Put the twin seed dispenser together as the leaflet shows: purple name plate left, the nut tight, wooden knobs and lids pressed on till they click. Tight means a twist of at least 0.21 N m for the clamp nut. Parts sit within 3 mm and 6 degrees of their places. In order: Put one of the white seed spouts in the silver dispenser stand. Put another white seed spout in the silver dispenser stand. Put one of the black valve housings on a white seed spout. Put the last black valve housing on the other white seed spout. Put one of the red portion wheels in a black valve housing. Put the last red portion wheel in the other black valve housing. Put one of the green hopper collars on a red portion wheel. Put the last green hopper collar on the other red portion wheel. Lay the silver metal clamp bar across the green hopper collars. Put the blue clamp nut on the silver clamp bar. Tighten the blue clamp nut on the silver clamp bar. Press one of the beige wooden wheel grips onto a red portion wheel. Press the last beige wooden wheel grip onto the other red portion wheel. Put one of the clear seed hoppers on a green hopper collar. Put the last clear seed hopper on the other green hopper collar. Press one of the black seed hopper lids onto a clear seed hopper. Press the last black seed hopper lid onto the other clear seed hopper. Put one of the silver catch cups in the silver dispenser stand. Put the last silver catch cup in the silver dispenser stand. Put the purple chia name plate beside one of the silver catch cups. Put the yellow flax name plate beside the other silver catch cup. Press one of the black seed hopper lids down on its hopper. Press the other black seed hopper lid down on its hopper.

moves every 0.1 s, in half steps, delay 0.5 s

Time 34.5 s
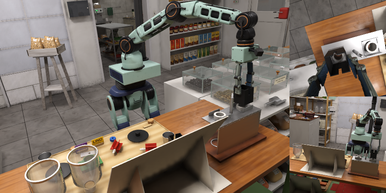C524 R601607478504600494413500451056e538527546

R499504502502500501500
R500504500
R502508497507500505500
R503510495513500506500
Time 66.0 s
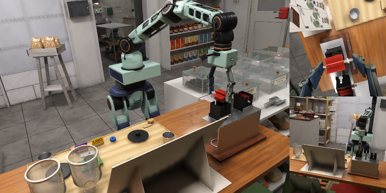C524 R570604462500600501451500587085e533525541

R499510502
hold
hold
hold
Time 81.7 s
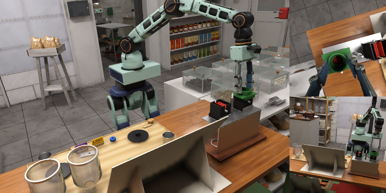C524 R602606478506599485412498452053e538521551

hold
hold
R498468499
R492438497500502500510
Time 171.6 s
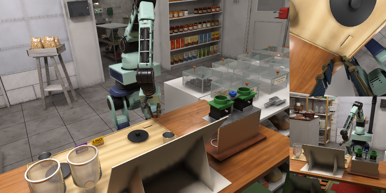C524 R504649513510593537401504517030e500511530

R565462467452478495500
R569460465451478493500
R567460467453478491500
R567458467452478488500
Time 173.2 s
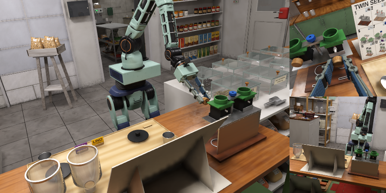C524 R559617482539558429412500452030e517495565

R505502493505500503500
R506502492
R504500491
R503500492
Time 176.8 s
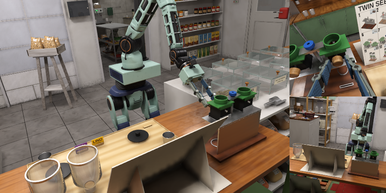C524 R562618477538560430412500452043e518497563

R453458449542500524500e439496462
R456458452540500523500e465508456
R463462459538498519500e487518452
R469472468530498516500e500520456
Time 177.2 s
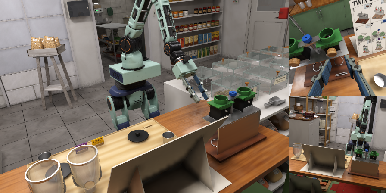C524 R554614481535570438413500451043e507491566

R479482478522500511500
R488490489511500505500
R497498498503500502500
hold
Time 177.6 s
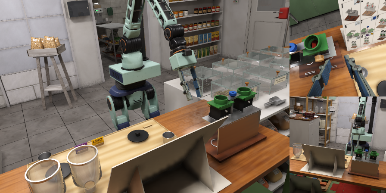C524 R545606471521590461413500451043e495489559

hold
hold
hold
R514496500502486501497
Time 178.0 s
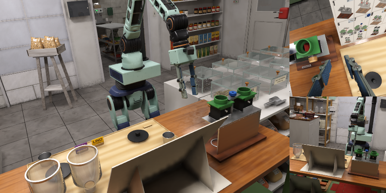C524 R540601466513597478413501451043e495493551

R529492501502470504500
R540490502504460505500
R548488505505452506500
R551486504504448508500
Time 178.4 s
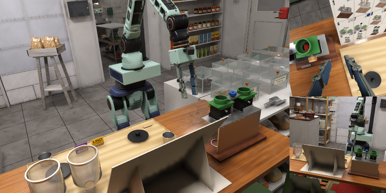C524 R539601466513597478413500451043e495493551

R552486503504446508500
R551486504505448506500
R551486504504448505500
R552486503503448507500
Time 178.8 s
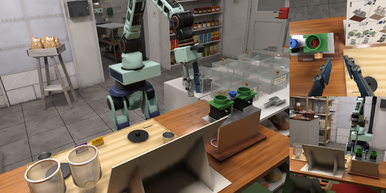C524 R546599466515597483427499431040e496494549

R554486504501446508500
R553486505501446508500
R551486504500448507500
R549486503497450508500
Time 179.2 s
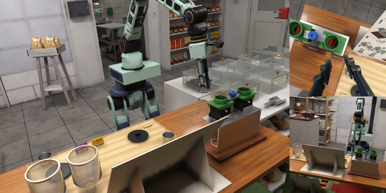C524 R559595467514599494465499406040e500501541

R552486503499448509500
R554488504499448509500
R549492503498450506500
R542498503498456506500
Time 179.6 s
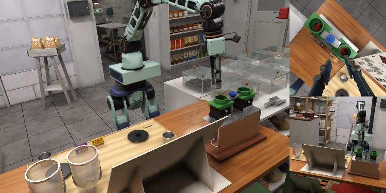C524 R569592468510600499501499400040e506507536

R532508503498466506500
R522528501498480503500
R510536500500490500500
R503524500
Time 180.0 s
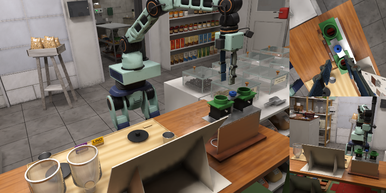C524 R580589469503600500540499408040e515518532

hold
hold
hold
R500518500
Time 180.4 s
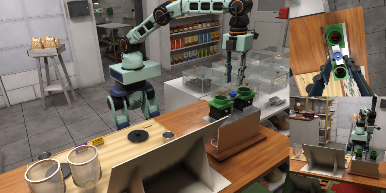C524 R586593469500600500559500419040e523527530

R500536500
R500540500
R500532500
R500518500
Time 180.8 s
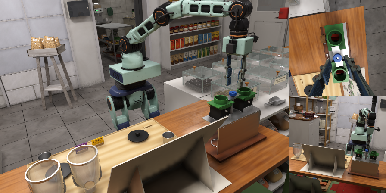C524 R587595469500600500560500420040e523527530

R500506500
hold
R500500500500500500460
hold
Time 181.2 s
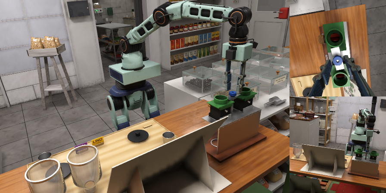C524 R587602469500600500560500420040e523527530

hold
hold
hold
hold
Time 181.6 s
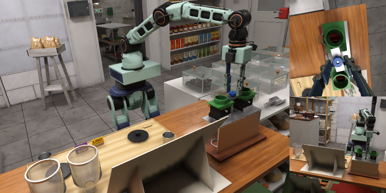C524 R587603469500600500560500420040e522528529

hold
hold
R500500500500504500500
R500500500500510500500
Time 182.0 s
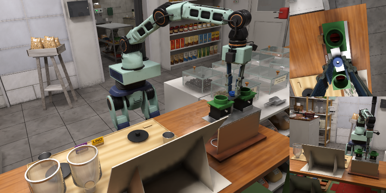C524 R587603469500600500560500420027e522528529

R500500500500514500500
R500500500500514500500
R500500500500514500500
R500500500500514500500
R500500500500514500500
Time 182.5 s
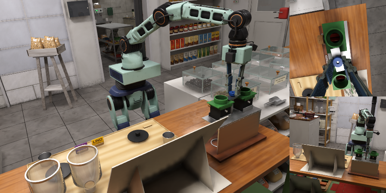C524 R587603469500600500559500419027e522528529

R500500500500514500500
R500500500500514500500
R500498500500514500500
R500498500500514500500
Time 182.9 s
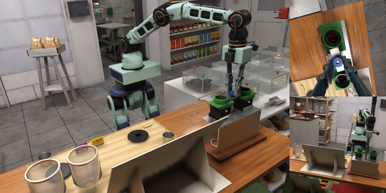C524 R587603469500600500552500415027e523528529

R500498500500512500500
R500498500500510500500
hold
hold
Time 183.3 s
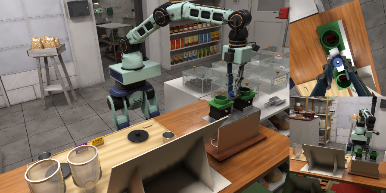C524 R587603469500600500545500411027e523528530

hold
hold
hold
hold
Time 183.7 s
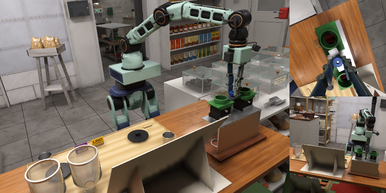C524 R587603469500600500540500408027e523528530

hold
R500496500500502500511
hold
hold
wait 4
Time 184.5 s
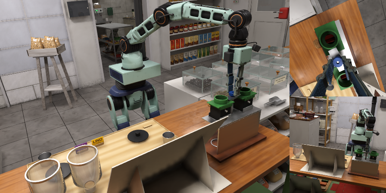C524 R587603469500600500540500408029e523528530

hold
R500502500
R500504500
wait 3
R497474500
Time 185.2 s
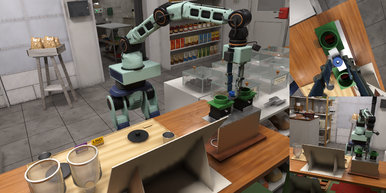C524 R587603469500600500539500408038e523528530

R492452497499500502540
R475460490498498503540
R452486481497496505540
R424500466497496508540
R401504457496494509540
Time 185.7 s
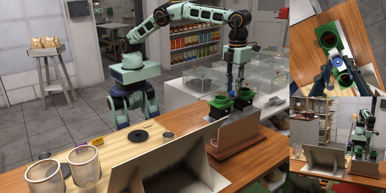C524 R587603469500600500539500408038e523528530

R389508453495494511540
R385506451495494511535
R382506449494492513500
R384508450494492513500
